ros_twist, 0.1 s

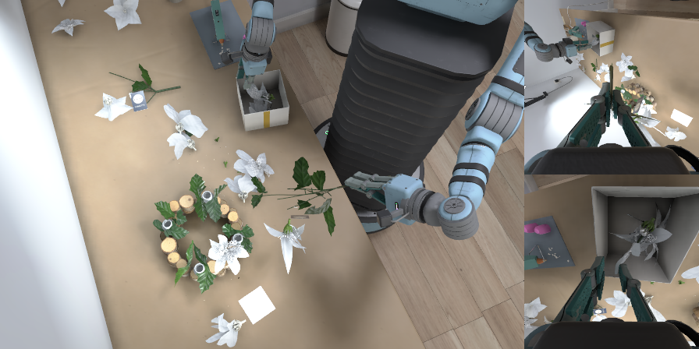R 189 -411 118, -1 -21 -98, 81 57 -14, 24. L 455 -26 305, -24 -78 -58, 47 43 -77, 2. Camera 869 -62 1230, -35 -16 -92, -39 92 -1

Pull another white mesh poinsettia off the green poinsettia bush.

right_twist: {linear: {x: 0.000, y: 0.000, z: 0.000}, angular: {x: 0.00, y: 0.00, z: 0.00}}
right_gripper: {position: 0.024}
left_twist: {linear: {x: 0.000, y: 0.000, z: 0.000}, angular: {x: 0.00, y: 0.00, z: 0.00}}
left_gripper: {position: 0.000}
